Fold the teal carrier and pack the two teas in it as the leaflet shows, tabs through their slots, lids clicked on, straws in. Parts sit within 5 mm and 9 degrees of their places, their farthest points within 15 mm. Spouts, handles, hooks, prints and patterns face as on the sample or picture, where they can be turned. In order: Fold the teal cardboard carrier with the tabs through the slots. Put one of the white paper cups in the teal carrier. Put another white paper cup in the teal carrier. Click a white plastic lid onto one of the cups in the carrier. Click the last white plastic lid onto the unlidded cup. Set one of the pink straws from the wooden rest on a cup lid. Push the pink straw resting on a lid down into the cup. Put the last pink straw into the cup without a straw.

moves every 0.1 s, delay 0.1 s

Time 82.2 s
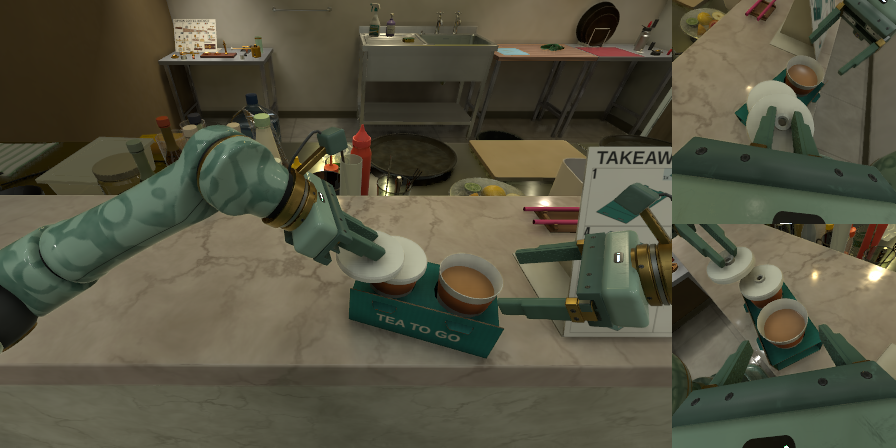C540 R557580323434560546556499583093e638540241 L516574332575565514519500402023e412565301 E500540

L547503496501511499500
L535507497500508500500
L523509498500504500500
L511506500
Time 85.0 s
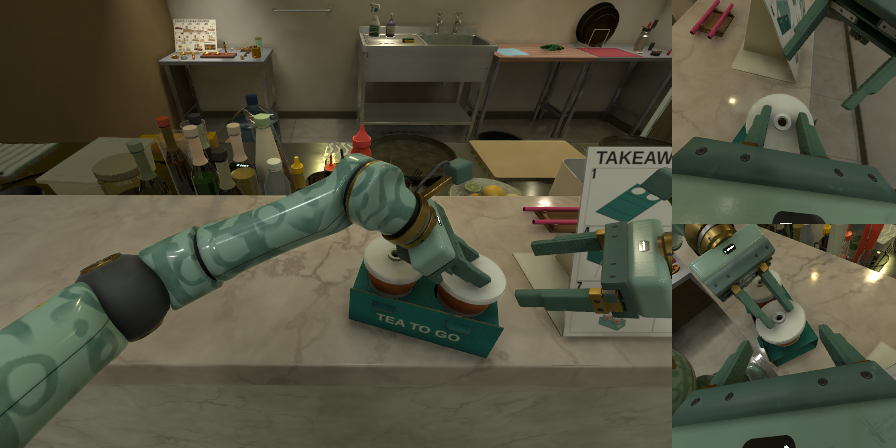C540 R562574323434560546557499583093e638539238 L550584331578563501501500400036e442567306 E500540

R531458497 L500501501
R531459497 L500495500
R531458497 L499484499
R531458496500501500500 L497477495
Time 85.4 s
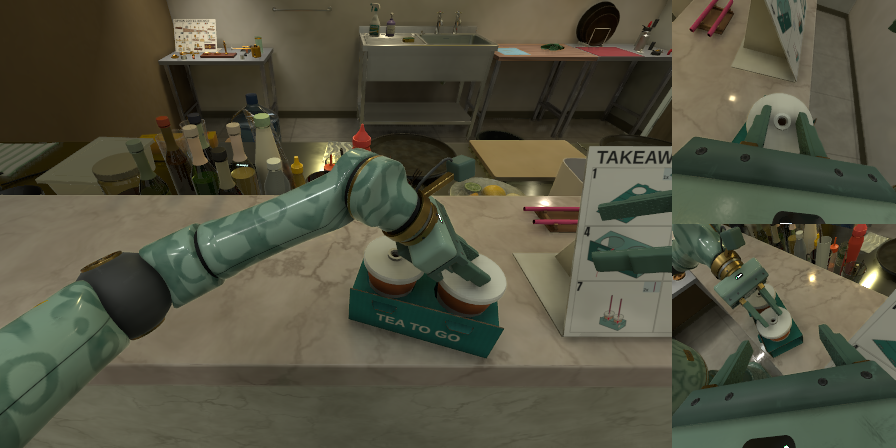C540 R576556321434560546557500582093e638535229 L550582330577564501501500400036e443566305 E500540

R529460496 L489482484
R527463497 L481492473
R521471498 L475501465500499500500
R514480499 L473508461
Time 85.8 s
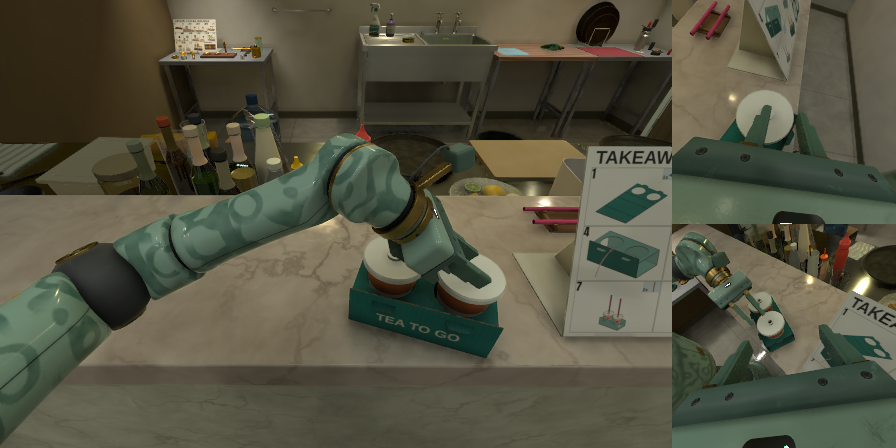C540 R588539320435560547558499581093e638534228 L544576322576564502502500400036e438564307 E500540

R507490499500501500500 L472512459500499500500
R502497500 L472513459
L473514460499499500500e473518486
L475514464
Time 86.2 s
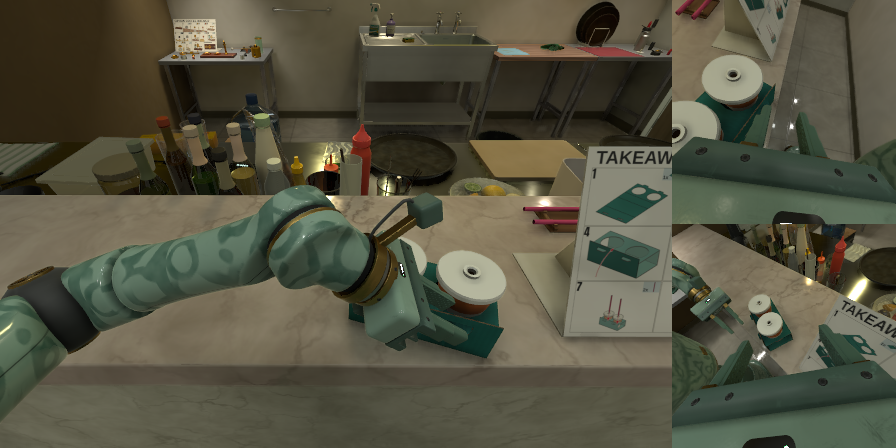C540 R591536320435560547559500581093e638534229 L532581305577564504504501400036e425570303 E500540

L480511471
L486508480500500500500
L493504490
L498501496
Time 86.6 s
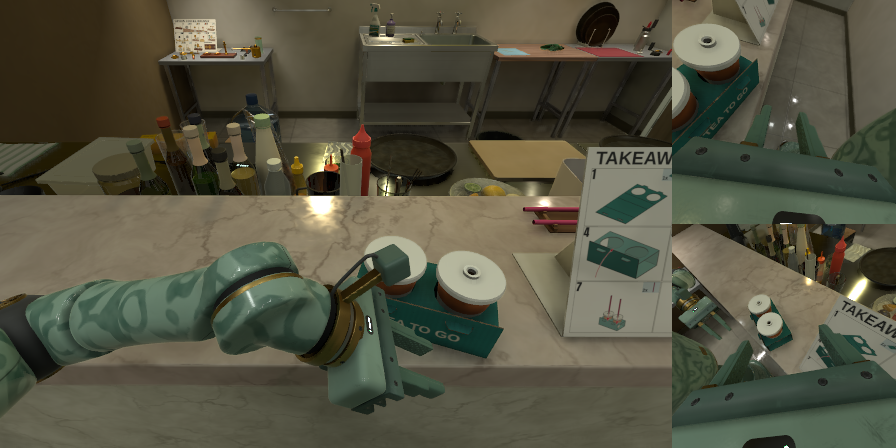C540 R591536320435560547559500581093e638534229 L525585294577564504505501400036e416575298 E500540

L500500499
hold
hold
B500497502
B499492506
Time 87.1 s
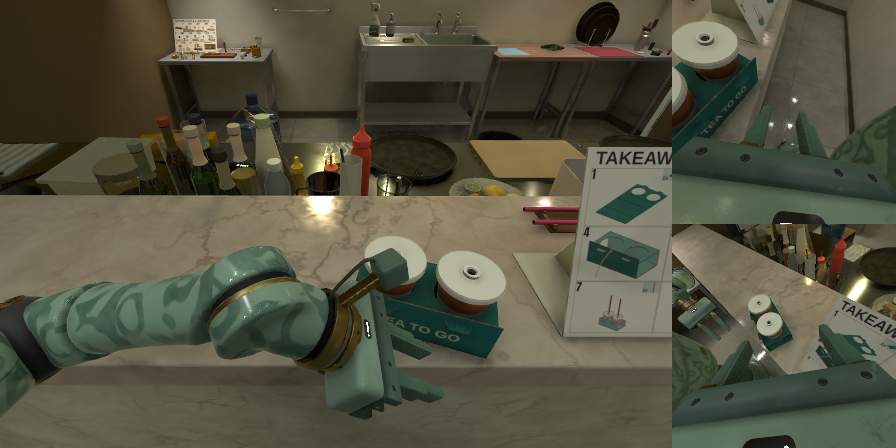C540 R591536320435560547559500581093e638534229 L525586294577564504505500400036e416576298 E500540

B499486511
B499480515
B499474518
B498469522
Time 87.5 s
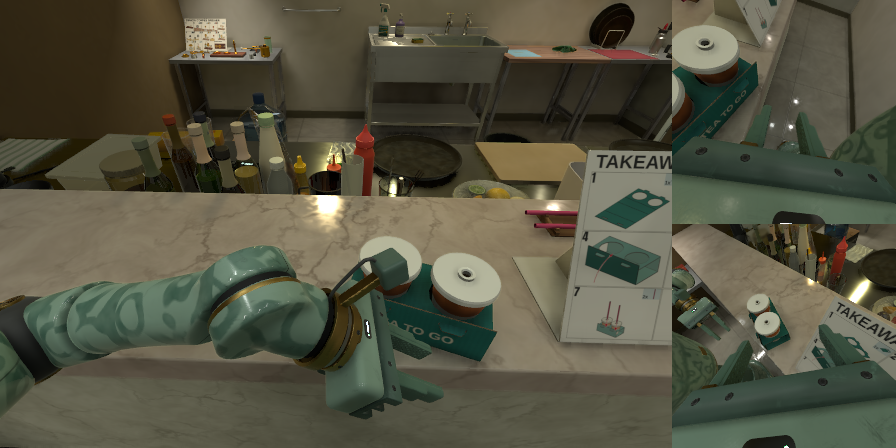C540 R591536320435560547559499581093e637534228 L525585294577564504505500400036e415576298 E500540

B498465525
B498461528
B498459530
B498456533
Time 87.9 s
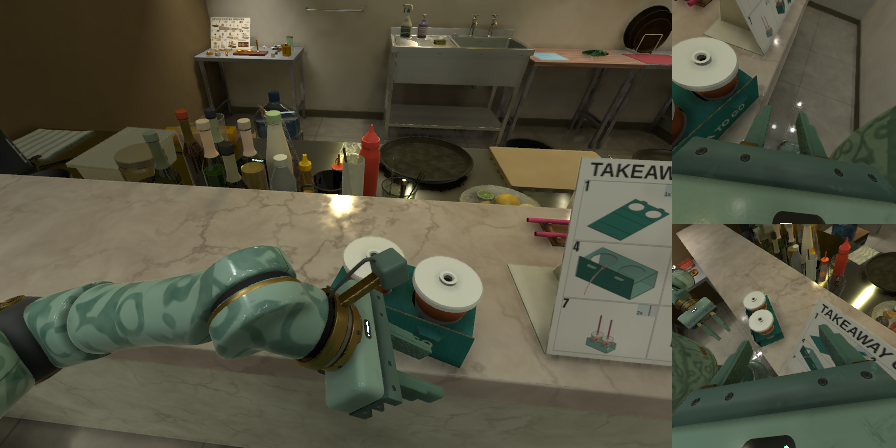C540 R591536320435560547559499581093e636534227 L525585294577564504505500400036e415576299 E500540

B498455533
B498454533
B498454533
B498454533
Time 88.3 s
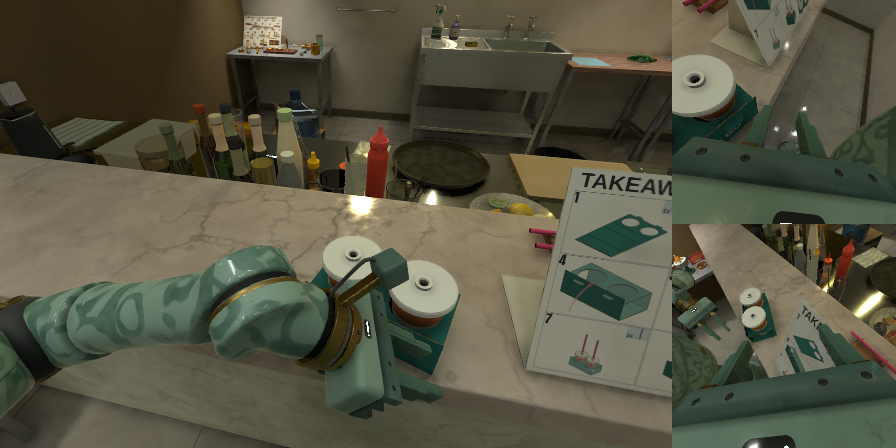C540 R591536320435560547559500581093e636534227 L525586294577564504505500400036e414576299 E500540

B498456532
B498459530
B498463528
B498466525
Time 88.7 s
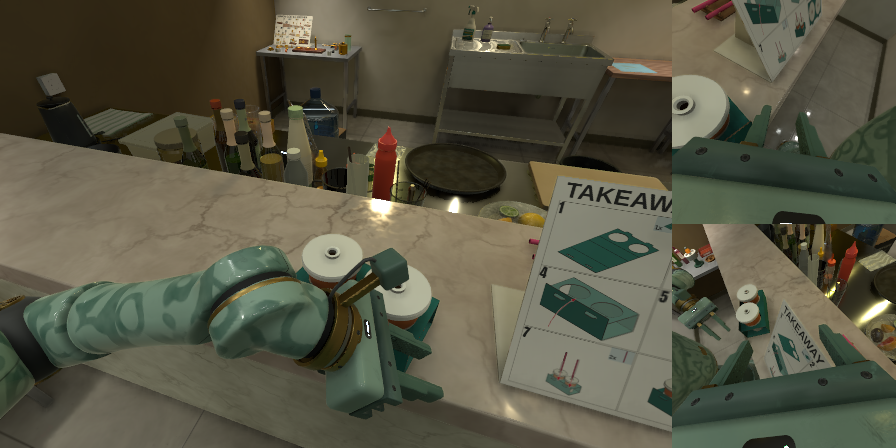C540 R591536320435560547559500581093e636534227 L525586294577564504505500400036e414576299 E500540

B498471521
B498475518
B499481514
B499487510
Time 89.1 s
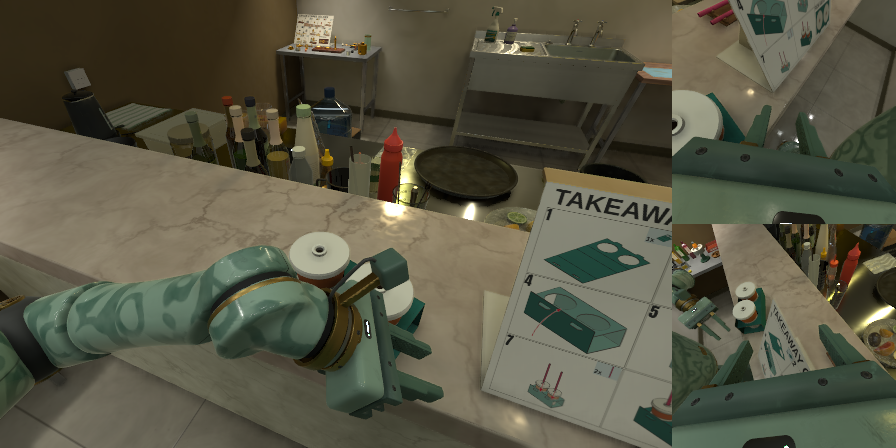C540 R591536320435560547559500581093e637534228 L525586294576564504505500400036e415576298 E500540

B500493505
B500497502
B498496503
B496492507
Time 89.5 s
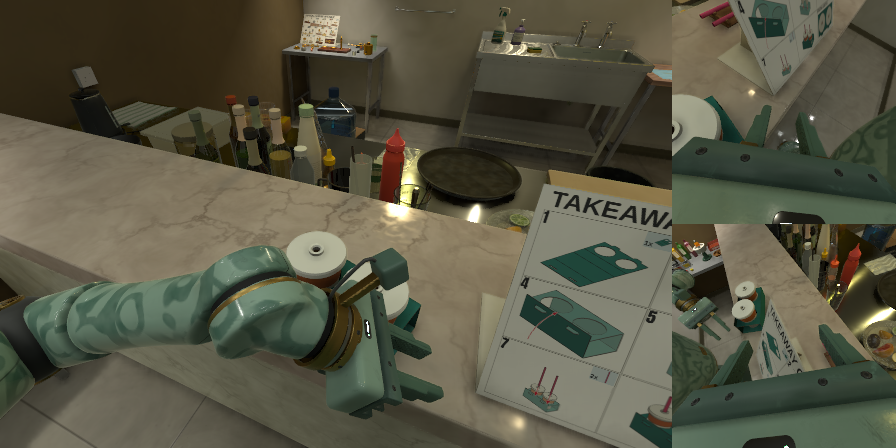C540 R591536320435560547559500581093e638534229 L525586294577564504505500400036e416576298 E500540

B494487511
B491483514
B489479518
B488475521
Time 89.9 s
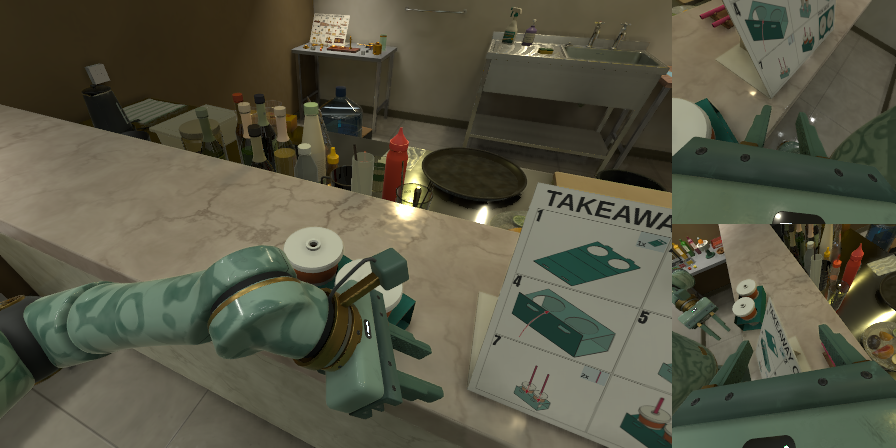C540 R591536320435560547559500581093e637534228 L525586294577564504505500400036e415575299 E500540

B487471524
B486469526
B484466528
B483464529
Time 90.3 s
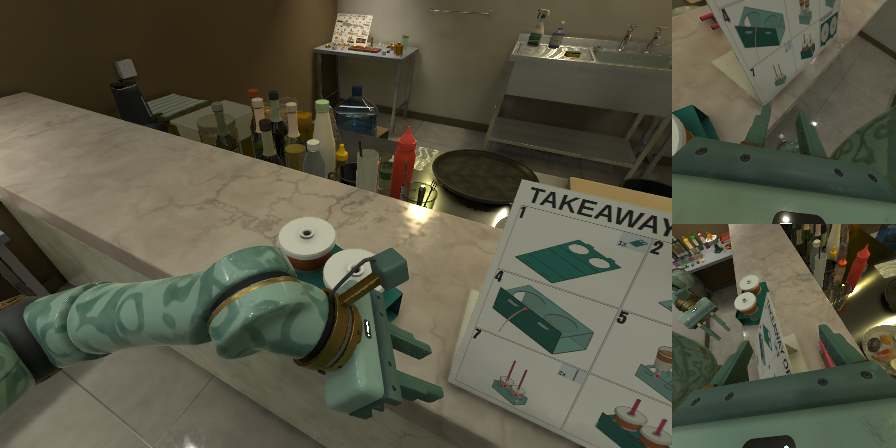C540 R591536320435560547559500581093e636534228 L525586294577564504505500400036e415576299 E500540

B483463531
B483463532
B482462532
B482462531
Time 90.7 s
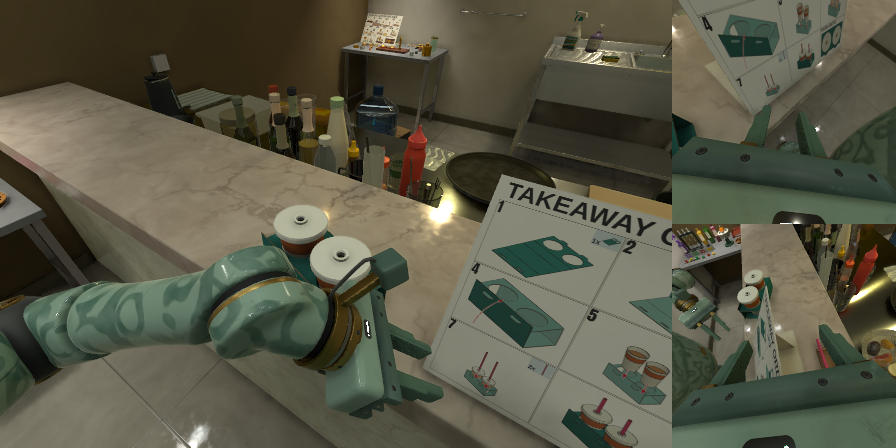C540 R591536320435560547559500581093e636534228 L525586294577564504505500400036e415576300 E500540

B483463530
B484465529
B484467528
B485470525
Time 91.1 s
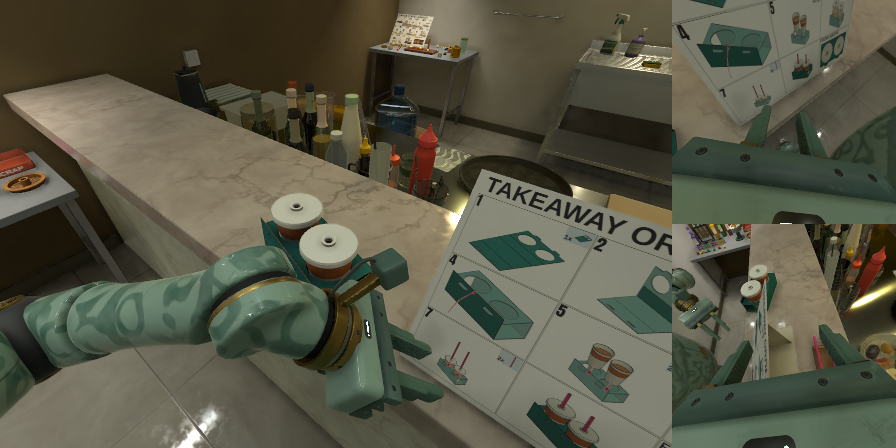C540 R591536320435560547559500581093e636534228 L525586294577564504505500400036e415576300 E500540

B487473523
B489476520
B491480517
B492484513
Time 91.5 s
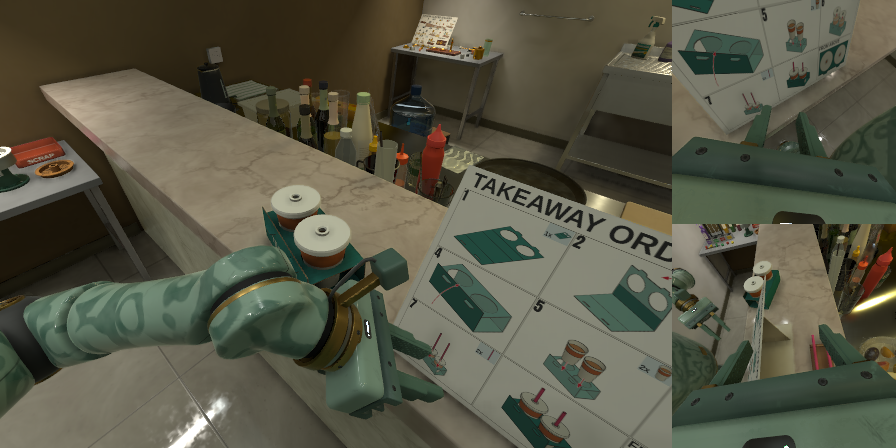C540 R591536320435560547559500581093e637534229 L525586294577564504505500400036e415576299 E500540

B494488509
B497493506
hold
hold
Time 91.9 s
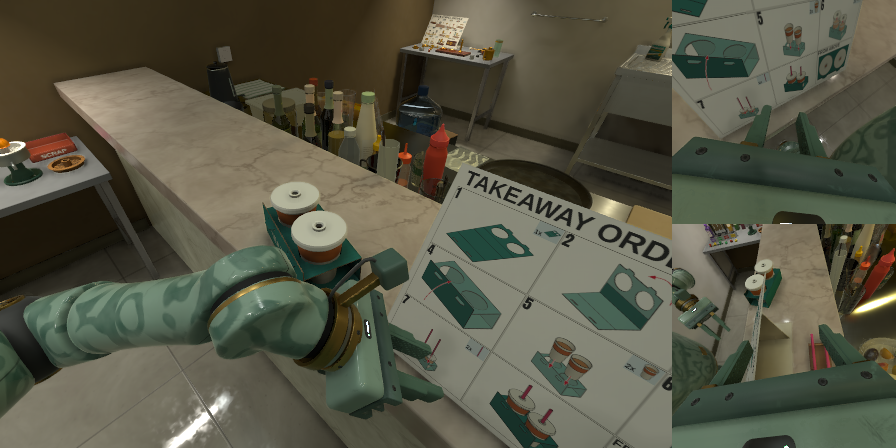C540 R591536320435560547559500581093e638534229 L525586294576564504505501400036e415576298 E500540

hold
hold
hold
hold
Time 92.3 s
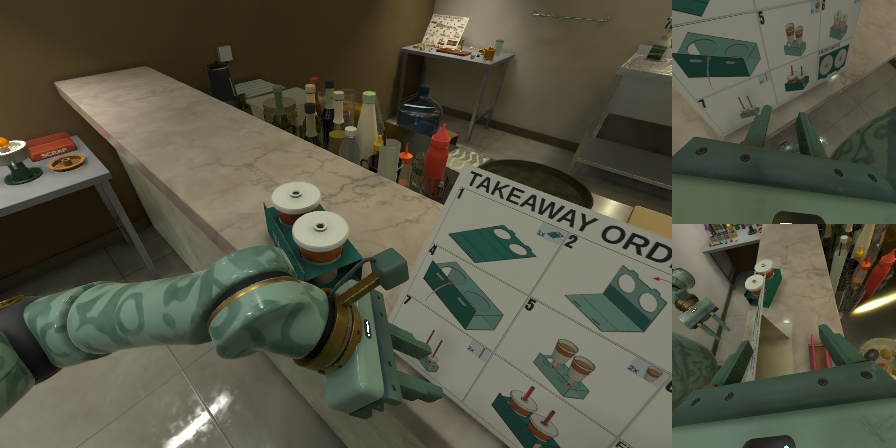C540 R591536320435560547559500581093e638534229 L525586294577564504505500400036e416576298 E500540

hold
hold
hold
R502501500501500500460
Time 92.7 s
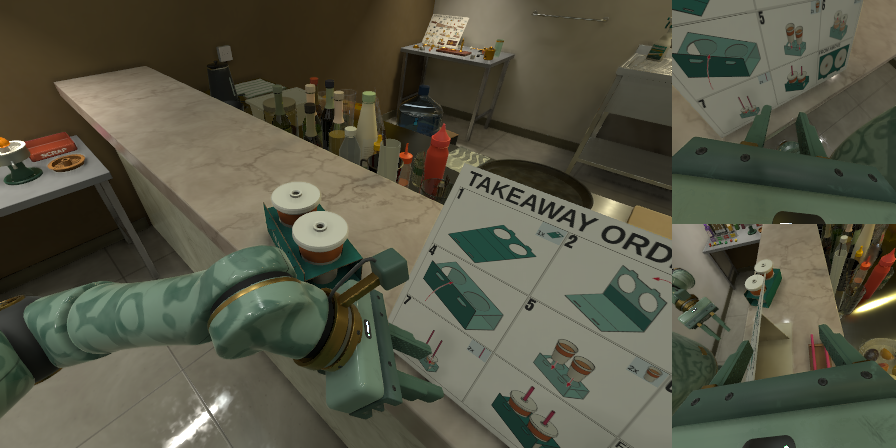C540 R591536320435560547559500581093e638534229 L525586294577564504505500400036e416576298 E500540

R512509501503503501460
R523520503506506502460
R528532506508507503477
R528541510507507504500
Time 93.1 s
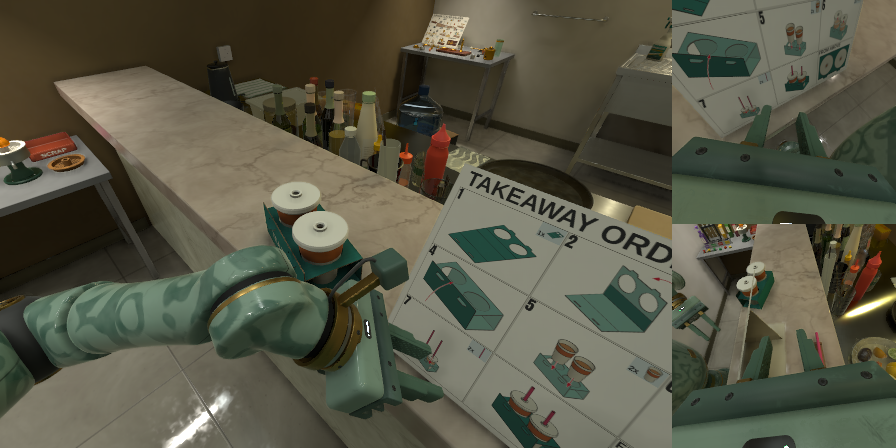C540 R598542321437555554563496577030e638533223 L525586294577564504505500400036e416576298 E500540

R524547514505506504500
R518550517504505503500
R512551518503504503500
R509551519501503503500
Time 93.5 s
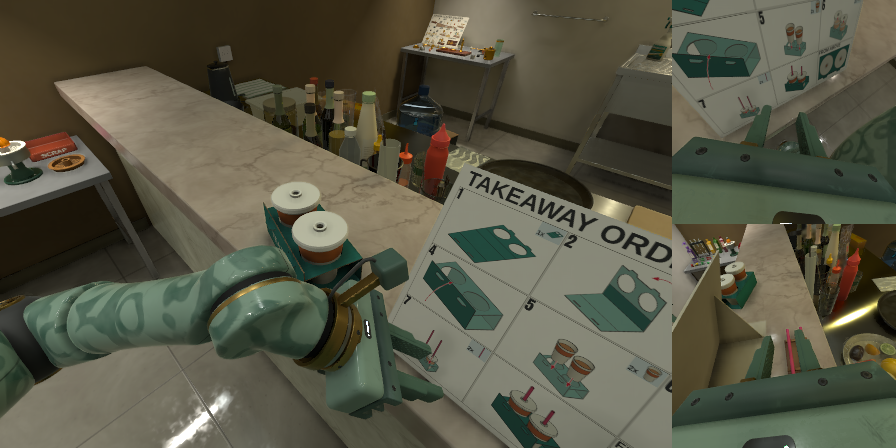C540 R607563328438547563569494572030e637534219 L525586294577564504505500400036e416576298 E500540

R505551520500502503500
R501551520500501503500
R498549520500500503500
R495546519
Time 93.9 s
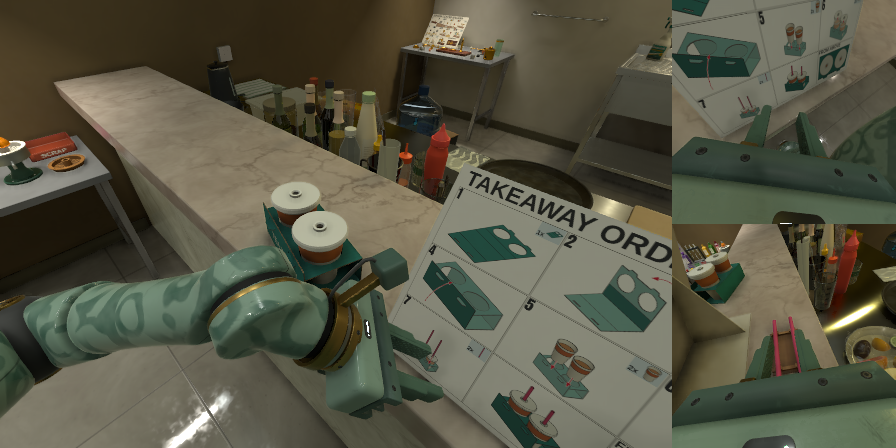C540 R609585336437543565571498570030e638538229 L525586294577564504505500400036e416576298 E500540

R494537515499500501500
R494525510
R496512504
R498504501
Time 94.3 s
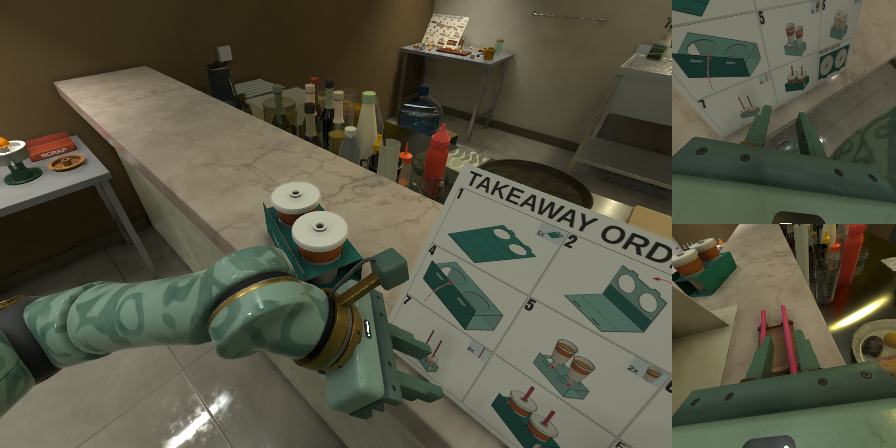C540 R606600342436543564571500571030e638543241 L525586294577564504505500400036e416575297 E500540

hold
hold
hold
R498508502
R497516505500499500500
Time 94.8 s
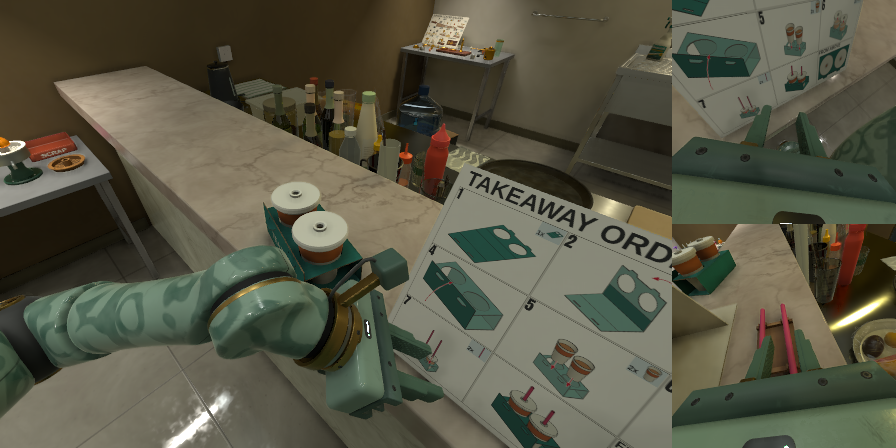C540 R606600342436543564571500570030e638543242 L525586294577564504505500400036e416576298 E500540

R497516506
R497512504
R497509502
R497506502
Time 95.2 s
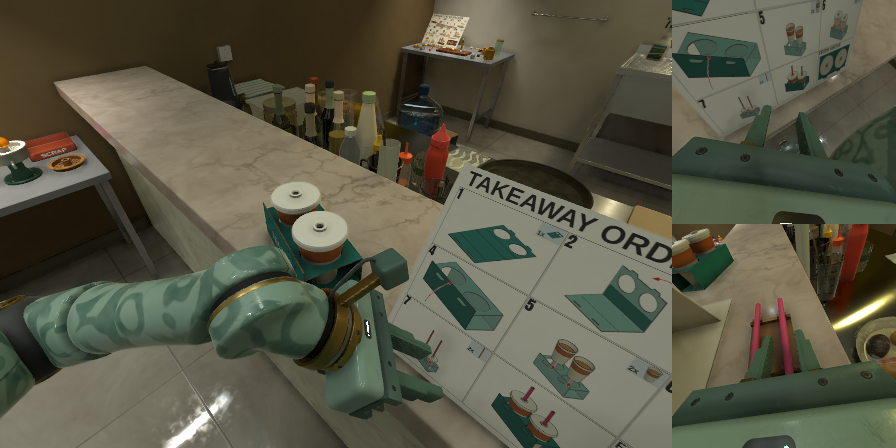C540 R605607344436543563570500571030e637546246 L525586294577564504505500400036e416576297 E500540

R498503501
hold
hold
hold
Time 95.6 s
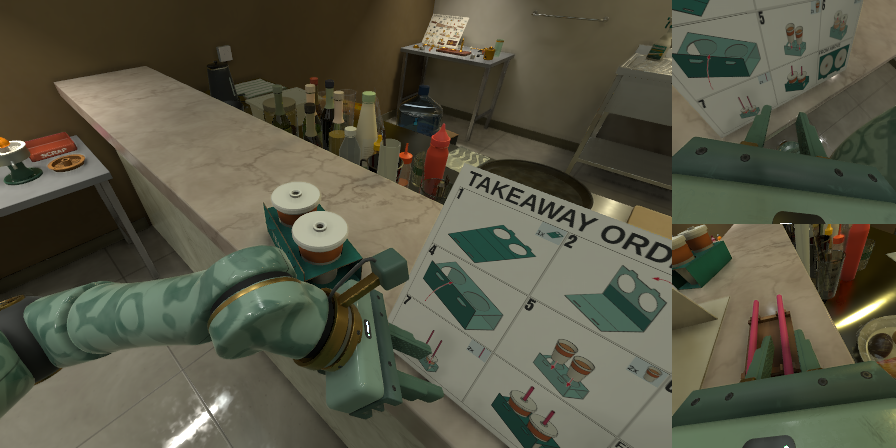C540 R604608345436543564570500571030e636547248 L525586294577564504505500400036e416576298 E500540

hold
R500500500500500500480
hold
hold
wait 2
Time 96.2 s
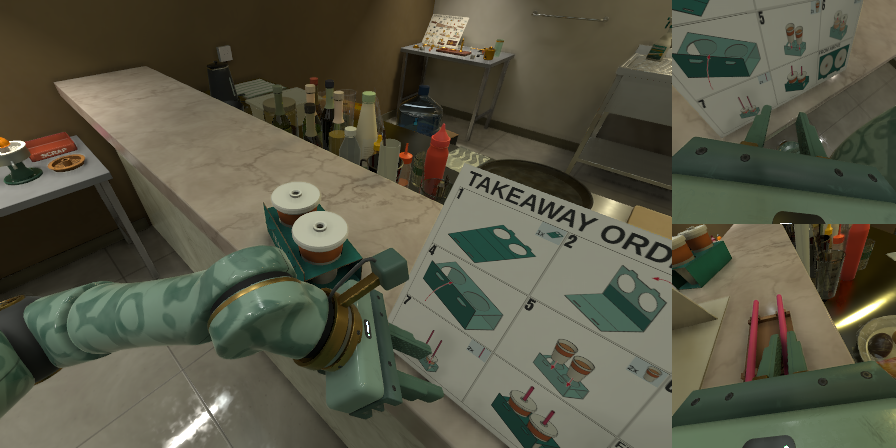C540 R604609345436543564571500571011e636547248 L525586294577564504505500400036e416576298 E500540

hold
R500487499
R500473499
R502462498499501497500
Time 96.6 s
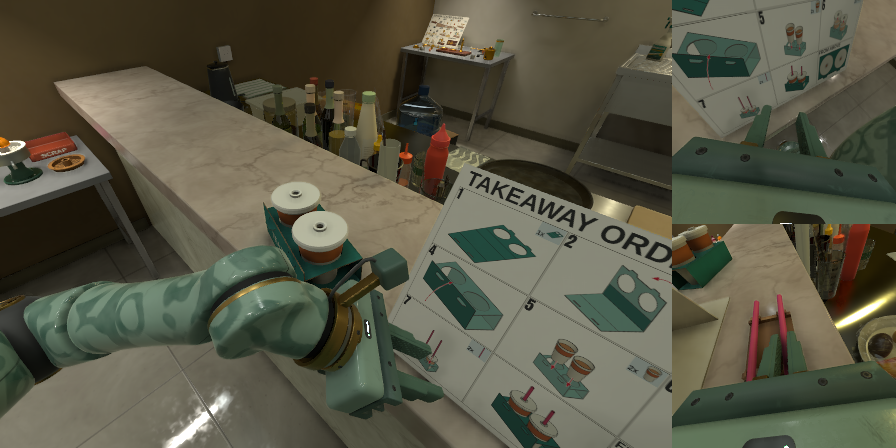C540 R604607345436543564570500571011e637546247 L525586294577564504505500400036e416576297 E500540

R504456497498501495500
R506450497498501493500
R506447497498500491500
R505445496498500490500
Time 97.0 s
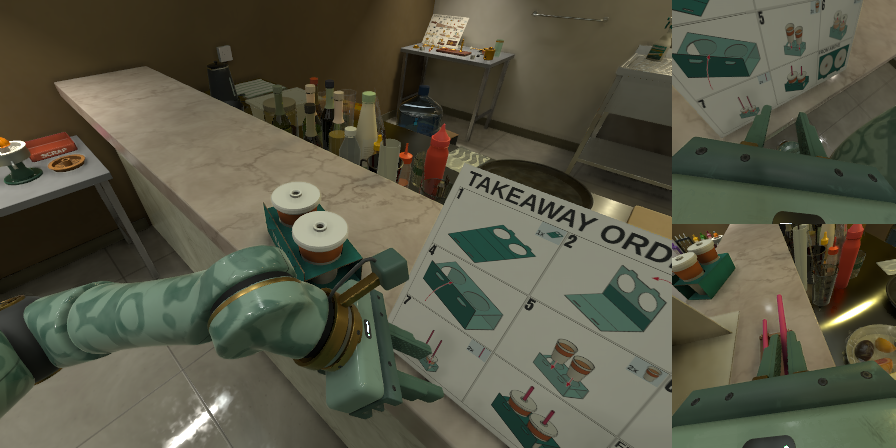C540 R606588344440548564571497570011e638541239 L525586294577564504505500400036e416576298 E500540

R503446496499500489500
R501446497500499488500
R499446498500498487500
R495446498500498486500
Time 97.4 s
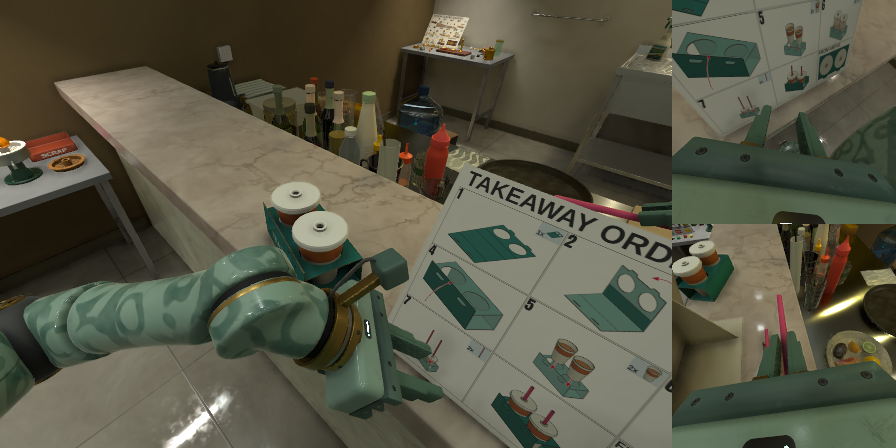C540 R607564343449558563569485570011e638538235 L525586294577564504505500400036e416576298 E500540

R492446499501497485500
R488448500502495484500
R484450500503493483500e495486528 Le500500500
R480454501503492483500
